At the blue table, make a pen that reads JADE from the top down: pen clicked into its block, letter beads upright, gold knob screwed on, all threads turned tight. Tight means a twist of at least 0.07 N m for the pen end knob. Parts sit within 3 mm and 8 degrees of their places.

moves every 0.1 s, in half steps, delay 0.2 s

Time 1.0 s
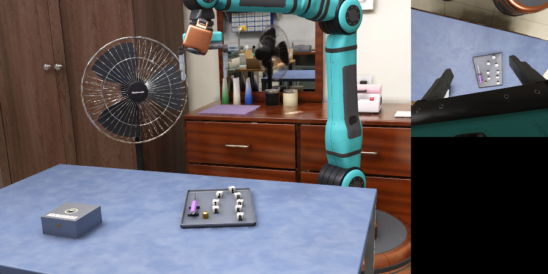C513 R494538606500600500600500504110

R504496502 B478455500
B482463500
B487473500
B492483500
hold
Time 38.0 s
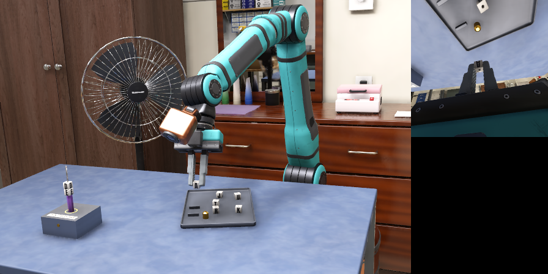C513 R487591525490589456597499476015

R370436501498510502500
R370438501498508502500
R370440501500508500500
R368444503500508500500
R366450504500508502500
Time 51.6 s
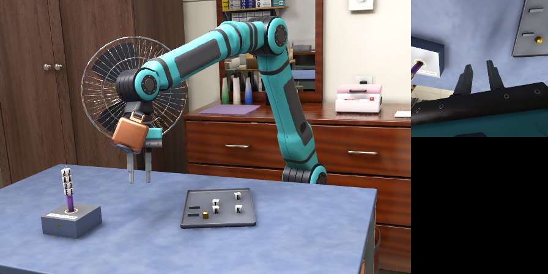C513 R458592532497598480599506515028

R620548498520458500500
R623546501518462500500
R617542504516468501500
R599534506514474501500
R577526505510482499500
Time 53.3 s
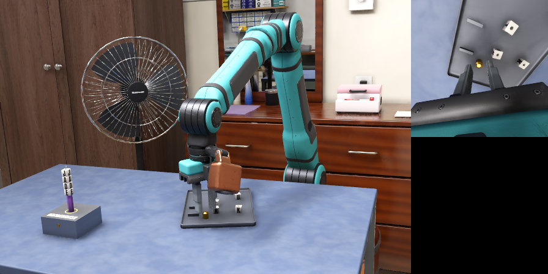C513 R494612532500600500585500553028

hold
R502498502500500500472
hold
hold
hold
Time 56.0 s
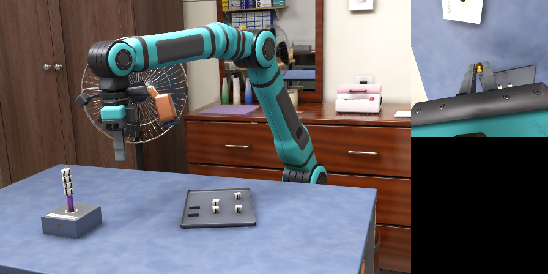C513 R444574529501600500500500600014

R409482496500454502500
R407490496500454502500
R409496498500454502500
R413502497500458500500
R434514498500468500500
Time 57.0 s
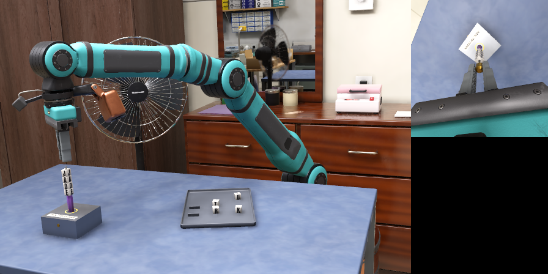C513 R413574527500600500449500586014

hold
R502502500
R502506500500498500500
R502510502
R502510502
R502510504
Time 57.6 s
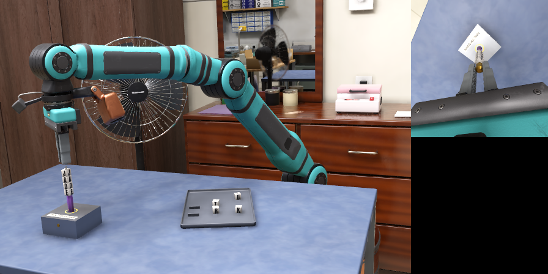C513 R413575527500600500448500586014

R502510502
hold
R500502502
R500500502
hold
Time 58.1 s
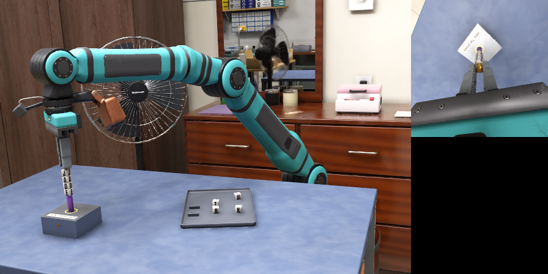C513 R413577527500600500448500585014

hold
R500500502500546500500
R500500502500592500500
R500500502500628500500
R500500502500640500500
R500500502500644500500
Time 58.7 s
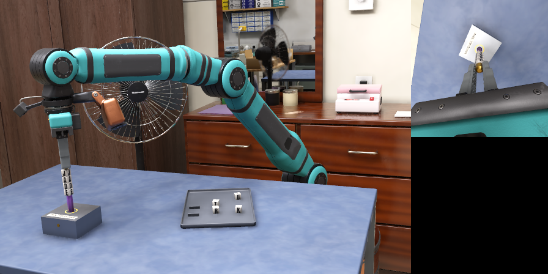C513 R413577527500600500476500597014

R500500502500644500500
R502500502500644500500
R502500502500644502500
R500500502500644502500
R500500502500644500500
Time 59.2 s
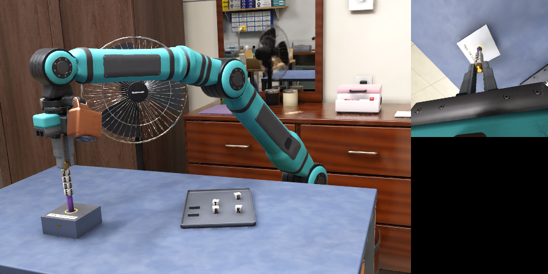C513 R413577527501600500572499570014

R500500502500644500500
R500500502500644502500
R502500502500644502500
R502500502500644502500
R500500502500644500500
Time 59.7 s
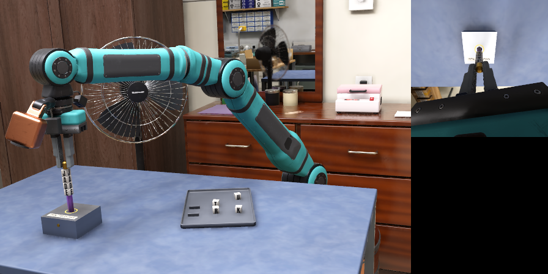C513 R413577527501600500596499473014

R500500502500644500500
R500500502500644500500
R502500502500644500500
R502500502500644500500
R502500502500644500500
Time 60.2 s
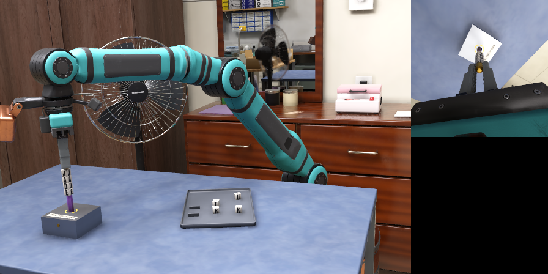C513 R413577527500600500525500403014

R500500502502644500500
R500500502502644500500
R500500502500644500500
R502500502500644500500
R502498502500644500500
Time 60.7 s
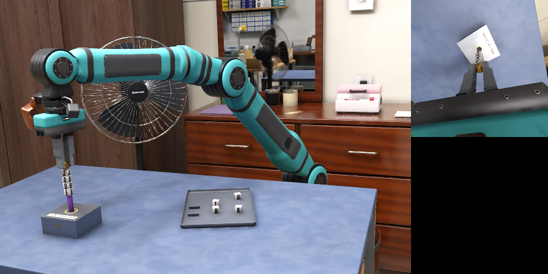C513 R413577527500600500429500430014

R500498502500644500500
R500498502500644500500
R500498502500636500500
R500498502500598500500
R500498502500554500500
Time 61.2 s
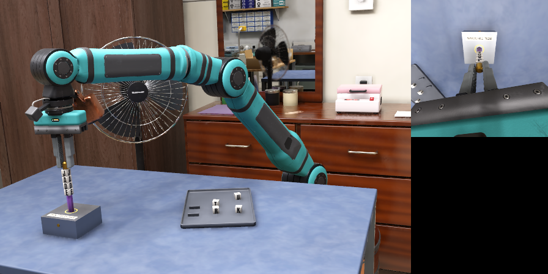C513 R413577527500600500403500526014

hold
hold
hold
hold
R502498502500500500510
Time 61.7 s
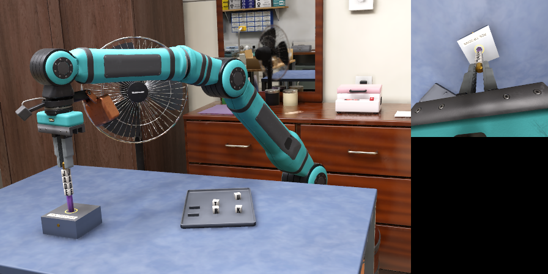C513 R413577527500600500417500556014

R502498502500500500508
hold
R502496502
R502496502498474500500
R502496502498430500500
R502496502500390500500
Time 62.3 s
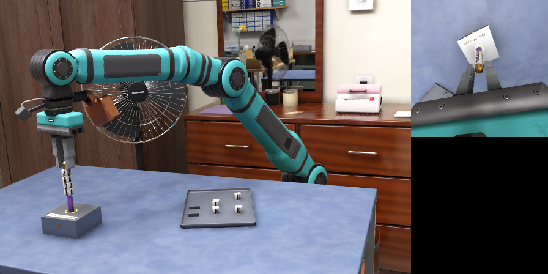C513 R413578527500600500417500556022

R502496502500368500500
R502498502500360500500
R502496502500358500500
R502496502498358502500
R502496502498356502500
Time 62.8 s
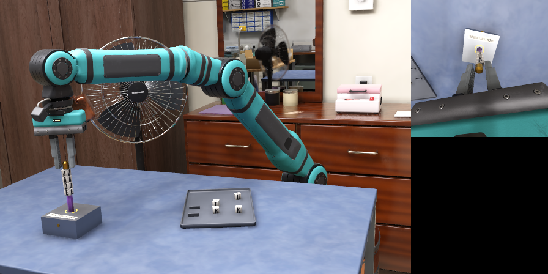C513 R413578527501600500401501487022

R502496502498356502500
R502496504500356500500
R502496502500358500500
R502496502500358500500
R502496502498358500500
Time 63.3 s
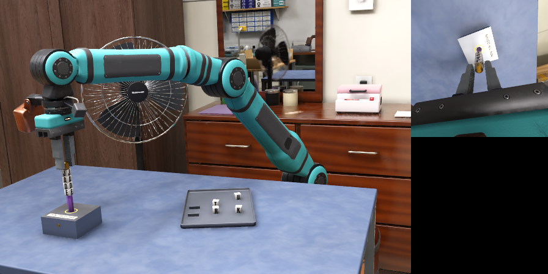C513 R413578527500600500471500404022

R502496502498358500500
R502496504498358500500
R502496502498358500500
R502496502498356500500
R500496502498356500500
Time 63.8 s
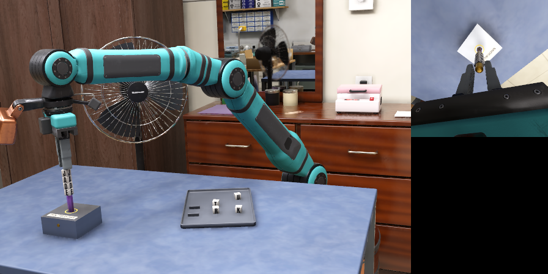C513 R413578527501600500560500420022

R500496502500358500500
R502496504500358500500
R502496502500358500500
R502496502500356500500
R502496502500358498500
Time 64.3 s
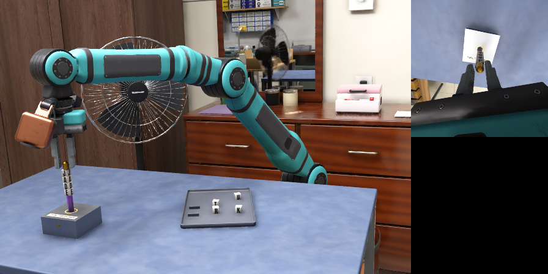C513 R413578527500600500599500512022

R502496502500358498500
R502496502500358498500
R502496502500356500500
R502496502500356500500
R502496502500358500500
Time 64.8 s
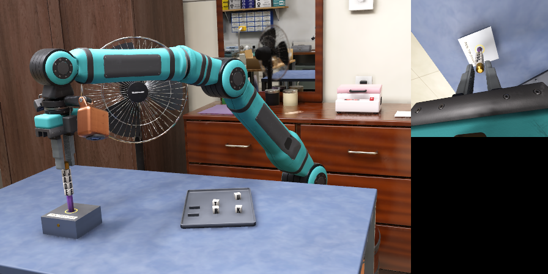C513 R413577527500600500539500592022

R500498504500382500500
R500498504500426500500
hold
R502496502
R502496502500500500489
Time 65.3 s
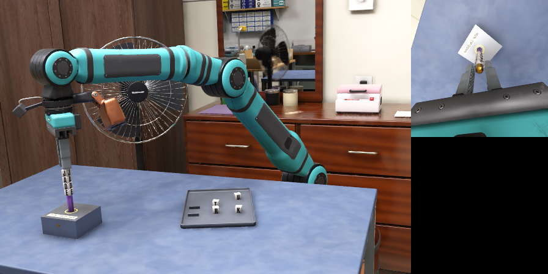C513 R413578527500600500451500587022

hold
R502496502
hold
R502496502500524500495
R502496502500568500500
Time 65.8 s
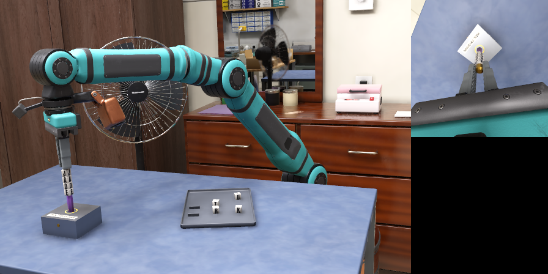C513 R413578527500600500448500585014

R502496502500610500500
R502496502500632500500
R502496502500640500500
R502496502500642500500
R502496502500642500500
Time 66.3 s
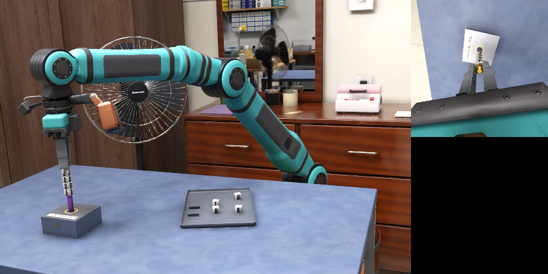C513 R413578527500600500507500600014

R502496502500642500500
R502496502500644502500
R502496502500644502500
R502496502500644502500
R502496500498642502500
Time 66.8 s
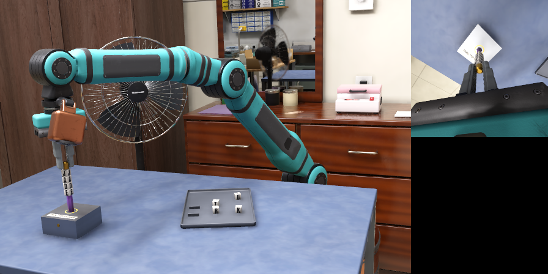C513 R413578527501600501590499544014

R502496500498642502500
R500496500500642502500
R500496500500642502500
R500496500500642502500
R500496502500644502500
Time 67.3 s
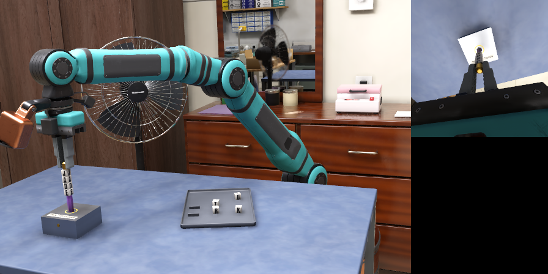C513 R413578527501600500583499444014

R500496502500644502500
R500496502500644502500
R500496502500642502500
R500496502500642500500
R500496502502642500500
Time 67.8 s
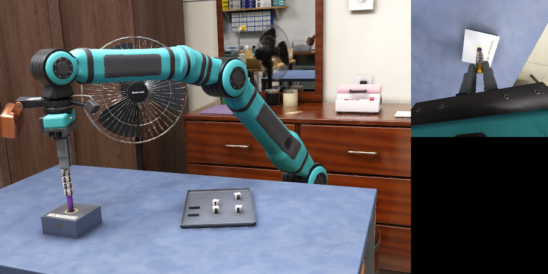C513 R413578527500600500493500400014

R500496502502642500500
R500496502502642500500
R500496502500644500500
R500496504500644500500
R500496504500644500500
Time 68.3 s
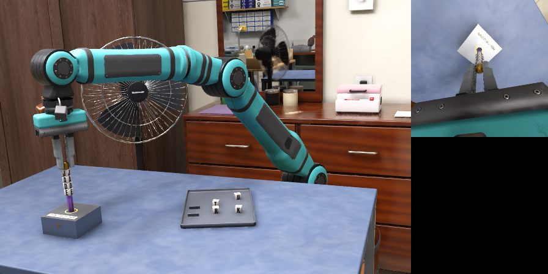C513 R413578527500600500406500465014

R500496504500642500500
R500496504500618500500
R500496504500574500500
hold
hold
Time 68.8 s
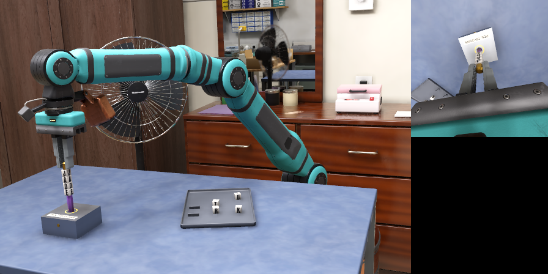C513 R413578527500600500413500549014

hold
hold
R502496502500498500510
R502496502500498500508
hold
R502496502500500500500
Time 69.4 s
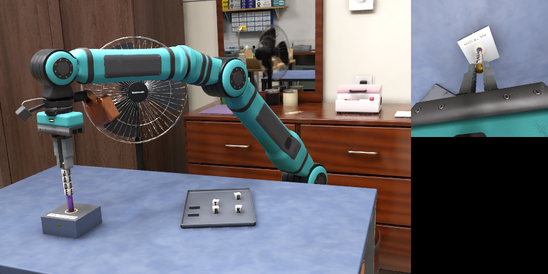C513 R413578527500600500417500556018

R502496502500492500500
R502496502500454500500
R502496502500410500500
R502496502500376500500
R502496502500362500500
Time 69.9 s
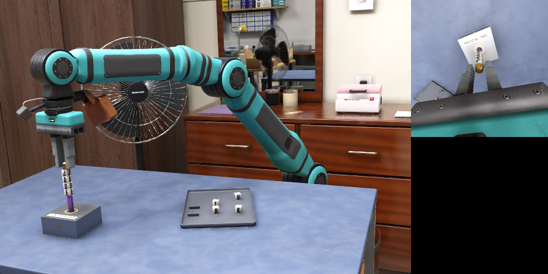C513 R413578527500600500410500544022

R502496502500358500500
R502496502500358500500
R502496502498358502500
R502496504498358502500
R502496504498356502500
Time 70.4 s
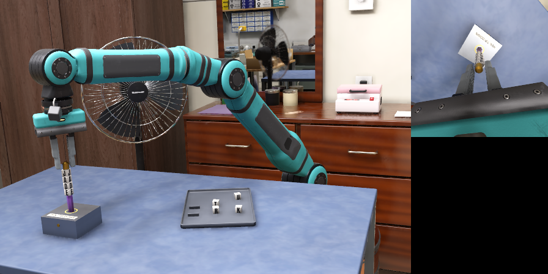C513 R413578527501600500420501440022

R502496504500356500500
R502498502500356500500
R502498502500358500500
R502496502498358500500
R502496502498358500500
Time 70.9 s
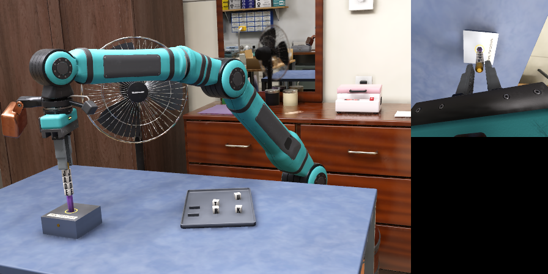C513 R413578527500600501513500401022

R502496502498358500500
R502496502498358500500
R502496502498358500500
R500496502500356500500
R500498502500356500500
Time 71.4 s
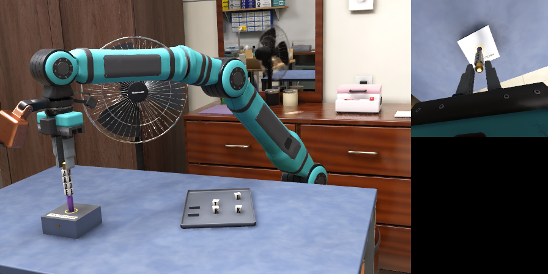C513 R413578527500600500587500451022

R502498502500356500500
R502496504500358498500
R502496504500358498500
R502496502500358498500
R502498502500358500500
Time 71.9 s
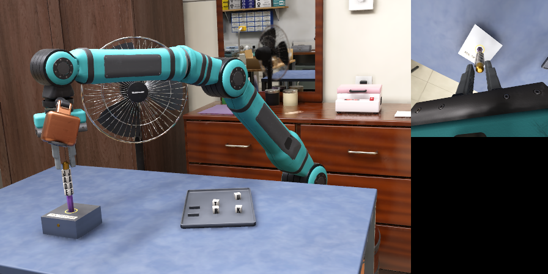C513 R413578527500600500586500552022

R502496502500358500500
R502496502500358500500
R502496502500356500500
R502498502500364500500
R502496502500404500500
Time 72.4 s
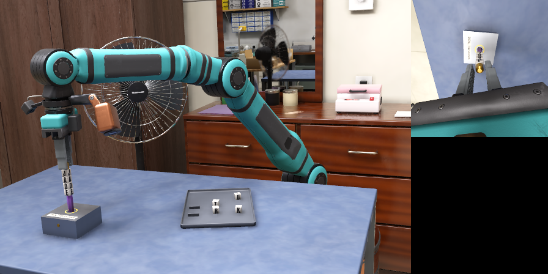C513 R413578527500600500499500600022

R502496502500448500500
hold
R502496502500496500488
hold
hold
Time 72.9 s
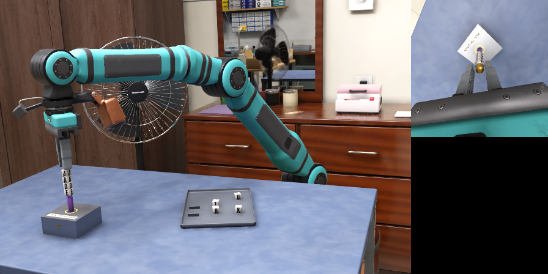C513 R413578527500600500448500585022

hold
R502496504500508500500
R502496502500546500496
R502496502500590500505
R502496502502624500500
R502496502500638500500
